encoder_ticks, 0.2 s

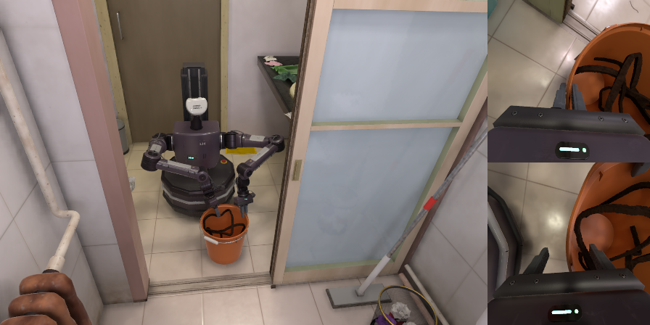R joints 102 8 -109 102 -56 5 -103, 398 98 226, 3 26 -96, 95 29 11, 80. L joints 114 64 -123 124 -64 -18 -7, 471 264 243, 39 4 -92, 42 -90 14, 11. Torso joints 30. Camera 1818 22 1556, -82 13 -56, 13 99 4
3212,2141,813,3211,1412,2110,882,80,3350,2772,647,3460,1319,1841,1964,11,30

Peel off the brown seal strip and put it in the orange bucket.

3212,2214,834,3247,1439,2138,859,84,3349,2766,647,3458,1315,1841,1966,0,30
